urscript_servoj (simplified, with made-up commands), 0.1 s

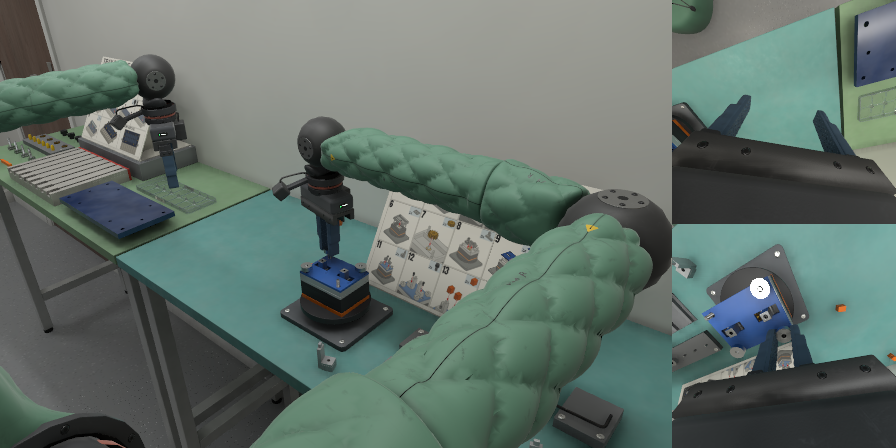R joints 89 21 -89 95 -91 91 -79, 775 70 976, 0 0 -100, 46 89 0, 19. L joints 104 63 -98 98 96 -93 -10, 784 459 1064, 0 0 -100, 71 71 0, 88. Torso joints 638. Camera 6 -388 1487, 77 44 -46, 47 -88 -5
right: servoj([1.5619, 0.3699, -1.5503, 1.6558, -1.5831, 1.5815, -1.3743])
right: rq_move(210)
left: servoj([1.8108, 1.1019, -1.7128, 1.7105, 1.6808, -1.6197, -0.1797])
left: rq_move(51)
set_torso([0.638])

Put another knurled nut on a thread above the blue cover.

right: servoj([1.5570, 0.3690, -1.5534, 1.6535, -1.5883, 1.5768, -1.3757])
right: rq_move(255)
